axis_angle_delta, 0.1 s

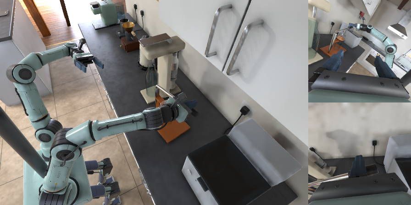R 596 -164 1208, 93 14 -33, 15 -99 0, 0. L 270 288 1200, 34 -94 -7, -87 -34 35, 94. Camera 255 -489 1762, 27 57 -78, 90 -44 -1

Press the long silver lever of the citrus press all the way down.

right position: 0.0 -0.3 -1.9; rotation: -0.10 0.99 -0.05 0.8; gripper: 0.0
